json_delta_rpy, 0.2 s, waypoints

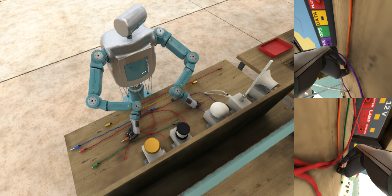R 578 -293 12, 6 -78 -62, 100 7 0, 3, tips 15 33 124, 16 58 126, 7 44 68. L 592 275 14, -2 79 -61, -100 -3 -1, 2, tips 15 -34 124, 18 -58 126, 6 -44 68. Base. Camera 1001 -297 995, -54 22 -81, 47 88 -7

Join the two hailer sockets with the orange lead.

{"right": {"position": {"x": -8.8, "y": 4.7, "z": 40.0}, "rotation": {"roll": 0.0, "pitch": 0.1, "yaw": 0.7}, "grip": 0.00, "thumb": {"thumb_x": 0.8, "thumb_y": 8.1, "thumb_z": -2.0}, "index": {"index_x": 1.5, "index_y": -8.8, "index_z": -2.5}, "middle": {"middle_x": 0.1, "middle_y": 1.1, "middle_z": -3.9}}, "left": {"position": {"x": 0.0, "y": 0.0, "z": 40.0}, "rotation": {"roll": -0.2, "pitch": 0.4, "yaw": -0.1}, "grip": 0.01, "thumb": {"thumb_x": 1.7, "thumb_y": -12.4, "thumb_z": -4.0}, "index": {"index_x": 0.3, "index_y": 13.9, "index_z": -5.1}, "middle": {"middle_x": 0.0, "middle_y": -1.1, "middle_z": -4.6}}, "base": {"forward": -0.5, "left": 0.9, "turn_left": 0.0}}
